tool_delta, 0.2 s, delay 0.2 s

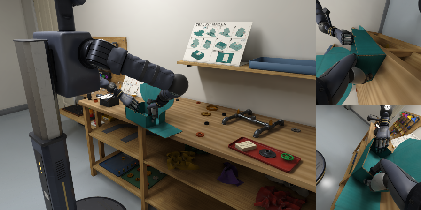R -41 554 1298, -3 100 5, -61 -6 79, 0, tips 16 39 124, 20 51 125, 5 51 125, -13 49 123, -28 49 110. L -175 562 1505, 50 77 38, -60 0 80, 21, tips 14 -43 124, 22 -80 125, 4 -78 125, -13 -75 122, -28 -74 109. Base. Camera 1381, 0 33 94, 100 1 0

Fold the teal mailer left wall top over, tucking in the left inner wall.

R502499501501500500500t504534481i499480490m500491495r501494497l500500500 L501496501500499500489t502488495i499508499m500504499r500503499l500499500 B500500500
